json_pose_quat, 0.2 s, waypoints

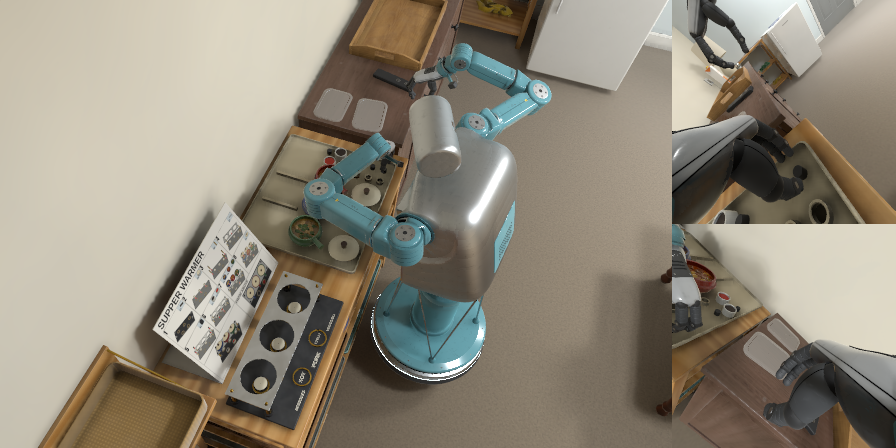R 355 -438 178, 0 0 -100, 99 16 0, 37, tips 15 21 124, 24 73 125, 7 73 125. L 361 -190 47, 0 0 -100, -17 99 0, 32, tips 15 -23 125, 24 -69 126, 6 -71 125. Base. Camera -83 1062 1579, 25 -51 -82, -87 -49 3
{"right": {"position": [0.355, -0.438, 0.178], "rotation": [0.001, 0.646, 0.763, 0.000], "gripper": 0.037, "thumb": [0.015, 0.021, 0.124], "index": [0.024, 0.073, 0.125], "middle": [0.007, 0.073, 0.125]}, "left": {"position": [0.361, -0.190, 0.047], "rotation": [0.002, 0.085, -0.996, -0.002], "gripper": 0.032, "thumb": [0.015, -0.023, 0.125], "index": [0.024, -0.069, 0.126], "middle": [0.006, -0.071, 0.125]}, "base": [0.000, 0.000, 0.000]}

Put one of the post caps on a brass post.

{"right": {"thumb": [0.015, 0.020, 0.124]}, "left": {"position": [0.361, -0.190, 0.032], "rotation": [0.001, 0.084, -0.996, -0.002], "gripper": 0.022, "thumb": [0.015, -0.028, 0.125], "index": [0.024, -0.062, 0.126], "middle": [0.006, -0.066, 0.125]}}
